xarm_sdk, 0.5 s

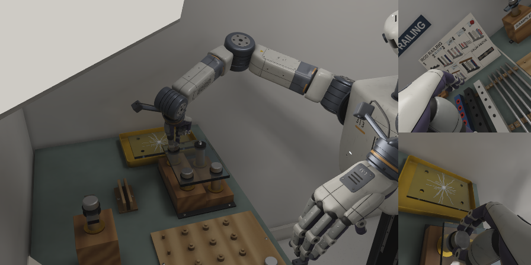R 551 -368 924, 1 0 -100, -40 -91 -1, 26, tips 15 25 124, 25 66 126, 6 67 125, -10 43 56, -22 42 51. L 460 306 1135, 0 0 -100, -100 0 0, 96, tips 15 12 123, 21 -106 124, 4 -106 125, -13 -107 122, -28 -104 102. Base. Camera 798 692 1596, -26 -83 -50, -96 30 0
right.set_servo_cartesian([551.4, -368.3, 923.8, -179.6, -0.4, -23.9])
right.set_gripper_position(234)
right.move_thumb(15.5, 25.2, 124.5)
right.move_index(24.6, 66.4, 125.6)
right.move_middle(6.1, 67.0, 125.1)
right.move_ring(-10.0, 43.0, 55.7)
right.move_little(-22.0, 41.9, 50.6)
left.set_servo_cartesian([459.5, 305.8, 1135.1, -180.0, 0.0, -90.0])
left.set_gripper_position(850)
left.move_thumb(15.1, 12.0, 123.1)
left.move_index(21.1, -105.7, 124.2)
left.move_middle(4.0, -106.2, 125.3)
left.move_ring(-12.5, -106.9, 121.5)
left.move_little(-28.1, -104.4, 102.2)
base.move(0.0, 0.0, 0.0)

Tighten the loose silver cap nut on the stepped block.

right.set_servo_cartesian([552.1, -368.3, 923.8, -179.9, 0.0, -32.0])
right.set_gripper_position(305)
right.move_thumb(15.3, 20.3, 124.4)
right.move_index(24.6, 72.1, 125.5)
right.move_middle(6.2, 71.9, 125.2)
right.move_ring(-10.3, 42.4, 55.8)
right.move_little(-21.6, 41.9, 50.5)
left.set_servo_cartesian([459.6, 305.6, 1135.2, -180.0, -0.1, -90.0])
base.move(0.0, 0.1, 0.0)
